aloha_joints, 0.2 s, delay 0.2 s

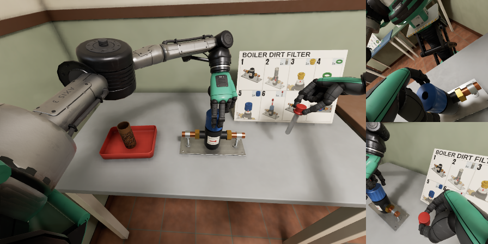R joints 73 18 -34 45 86 -84 -14, 626 -98 193, -39 46 -80, 77 64 0, 10, tips 15 29 124, 15 64 125, 7 45 62, -10 43 56, -22 42 51. L joints 99 23 -100 53 129 -105 -121, 519 142 158, 1 -1 -100, 88 47 0, 69, tips 15 -5 125, 25 -89 126, 7 -90 126, -10 -41 58, -22 -40 52. Torso joints 282. Base. Head 27 38. Camera 115 39 503, 65 36 -67, 46 -89 -4
[1.722, 0.410, -1.741, 0.917, 2.257, -1.834, -2.108, 0.72, 0.015, -0.005, 0.125, 0.025, -0.089, 0.126, 0.007, -0.090, 0.126, -0.010, -0.041, 0.058, -0.022, -0.040, 0.052, 1.281, 0.317, -0.597, 0.780, 1.501, -1.470, -0.250, 0.11, 0.015, 0.029, 0.124, 0.015, 0.064, 0.125, 0.007, 0.045, 0.062, -0.010, 0.043, 0.056, -0.022, 0.042, 0.051, 0.282, 0.000, 0.000, 0.000, 0.475, 0.661]

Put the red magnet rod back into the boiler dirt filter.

[1.746, 0.731, -1.736, 1.322, 2.299, -1.320, -1.399, 0.74, 0.015, -0.004, 0.124, 0.024, -0.090, 0.126, 0.006, -0.090, 0.125, -0.010, -0.040, 0.063, -0.021, -0.039, 0.059, 1.280, 0.319, -0.597, 0.782, 1.501, -1.470, -0.249, 0.00, 0.016, 0.041, 0.121, 0.017, 0.052, 0.122, 0.007, 0.045, 0.062, -0.010, 0.042, 0.056, -0.022, 0.042, 0.051, 0.282, 0.000, 0.000, 0.000, 0.475, 0.661]
